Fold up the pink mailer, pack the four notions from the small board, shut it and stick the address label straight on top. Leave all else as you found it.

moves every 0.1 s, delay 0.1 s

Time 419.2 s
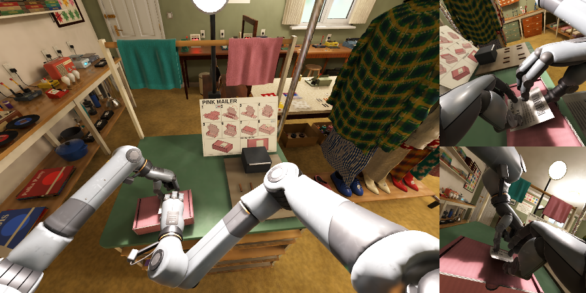C543 R455639322477579557507443582029t517523624i525568625m506568624r485569621e541584307 L450642336507594467408493461015t517476624i525433625m506456575r487460567e397599261 E494543

R502500493t500502500e503507496 Lt498496499
R502500494e505510495
R502500495e504509495 Lt498495499
R501500497t500501500e502506497 Li500497500
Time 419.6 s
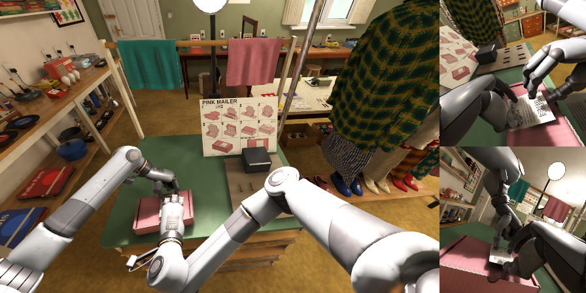C543 R456639319476579557507443582028t517524624i525568625m506568624r485569621e543587306 L450643336508594467408494461015t517476624i525433625m506456575r487460567e397599261 E494543

hold
hold
hold
hold
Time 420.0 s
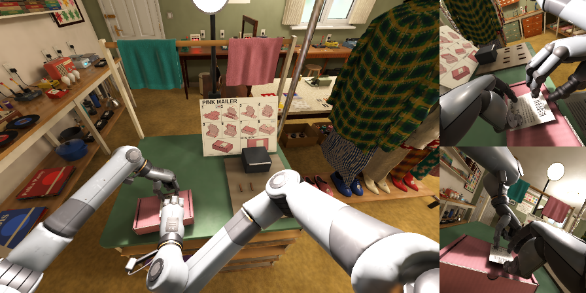C543 R456638318476579557507443582027t517525624i525568625m506568624r485569621e543588305 L449642336508594467408494461014t517475624i525432625m506456575r487460567e397599261 E494543

hold
R500501502 Lt497495499
Li500499501
R500501502
hold
Li500498500
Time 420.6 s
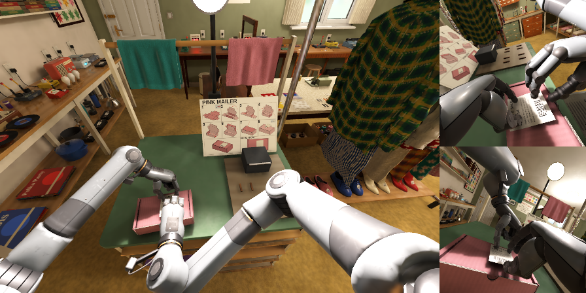C543 R456639318476579557507443582027t517525624i525568625m506568624r485569621e543588305 L450642336508594467408494461014t517475624i525433625m506456575r487460567e397599261 E494543

hold
R502495500
R505482497
R516473499499498499500
R534472509497492498500e543469519
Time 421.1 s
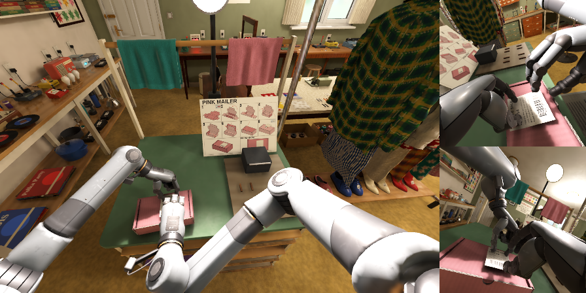C543 R458633317476579556507443582027t517525624i525568625m506568624r485569621e545587306 L450642336507594467408493461014t517474623i525432625m506456575r487460567e397599261 E494543

R548474520496488497500e564454520 L501504499
R554475525495486496500e575444511 L501497500
R556475525495485496500e580437497 L501493503t498497499i500500501
R555475523495486496500e581435481 L499493507t501501500i500501500
